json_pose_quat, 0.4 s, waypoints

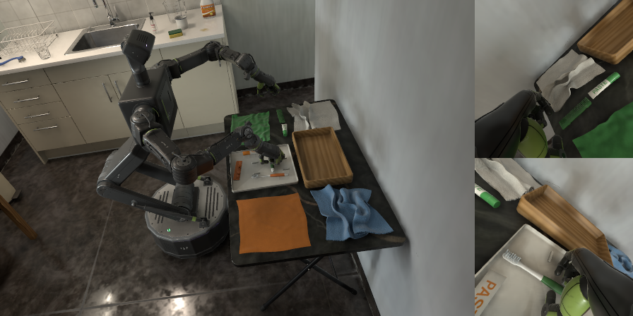R 554 -252 7, 0 0 -100, 100 0 0, 16, tips 18 25 106, 17 68 108, 6 44 75, -10 40 66, -21 39 59. L 573 133 114, -1 1 -100, -100 8 1, 23, tips 16 -21 106, 17 -73 108, 6 -43 74, -10 -40 66, -22 -39 60. Base. Camera 547 -1335 1029, -10 74 -66, 99 0 -15
{"right": {"position": [0.554, -0.252, 0.007], "rotation": [0.001, 0.709, 0.706, -0.002], "gripper": 0.016, "thumb": [0.018, 0.025, 0.106], "index": [0.017, 0.068, 0.108], "middle": [0.006, 0.044, 0.075], "ring": [-0.010, 0.040, 0.066], "little": [-0.021, 0.039, 0.059]}, "left": {"position": [0.573, 0.133, 0.114], "rotation": [0.001, 0.677, -0.736, -0.005], "gripper": 0.023, "thumb": [0.016, -0.021, 0.106], "index": [0.017, -0.073, 0.108], "middle": [0.006, -0.043, 0.074], "ring": [-0.010, -0.040, 0.066], "little": [-0.022, -0.039, 0.060]}, "base": [0.000, 0.000, 0.000]}

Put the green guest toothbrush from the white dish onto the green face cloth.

{"right": {"position": [0.554, -0.251, 0.000], "rotation": [0.001, 0.708, 0.706, -0.001], "gripper": 0.012, "thumb": [0.018, 0.030, 0.106], "index": [0.017, 0.063, 0.108], "middle": [0.006, 0.044, 0.074]}, "left": {"position": [0.572, 0.132, 0.114], "thumb": [0.016, -0.020, 0.106], "index": [0.017, -0.073, 0.107], "middle": [0.006, -0.044, 0.074], "ring": [-0.009, -0.040, 0.066]}}
